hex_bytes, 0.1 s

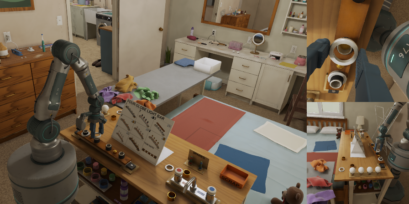R -316 957 1308, -8 99 -9, -61 -12 -78, 54. Base. Camera 1863, 3 46 89, 100 -7 0

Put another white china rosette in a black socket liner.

8007F982A80780E801826800800800
